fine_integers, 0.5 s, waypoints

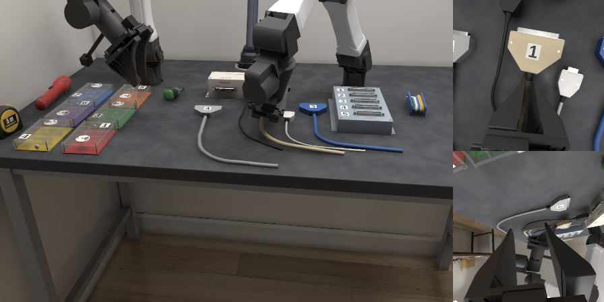R 347 -232 113, 5 64 -77, -100 9 1, 46. L 299 67 39, -43 -23 -87, -5 97 -23, 10. Camera 1288 142 447, -87 -15 -47, -16 99 -2
34693,-23172,11306,-17249,18934,6362,4596,29856,6664,3870,-3,-26767,3278,1006

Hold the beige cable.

35640,-22318,11702,-17187,18876,6245,2696,30643,7735,6217,-211,-27414,3897,6
